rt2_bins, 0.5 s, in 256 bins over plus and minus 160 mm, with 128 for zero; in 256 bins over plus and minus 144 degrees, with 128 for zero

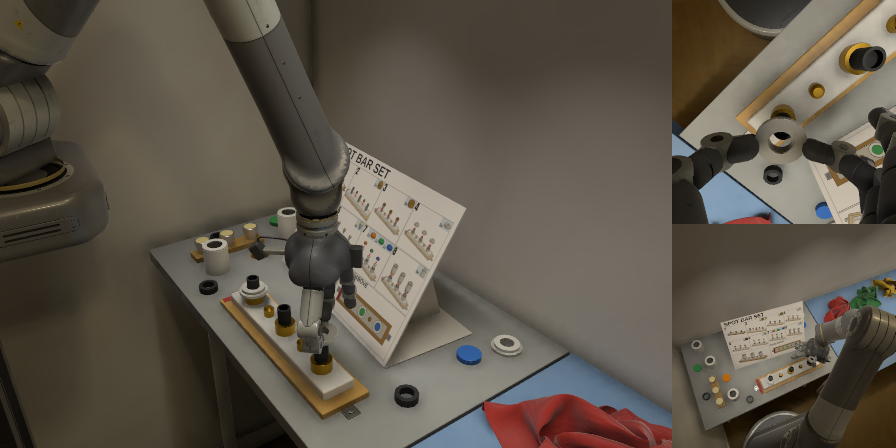R 415 -254 108, 0 0 -100, 64 76 0, 41, tips 0 -36 159, 30 95 176, 0 28 160, -30 94 177. Camera 76 -922 664, 43 78 -45, 87 -49 -2

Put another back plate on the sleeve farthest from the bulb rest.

0 128 129 120 128 128 128 212 128 128 128 128 128 128 128 128 128 128 128 128
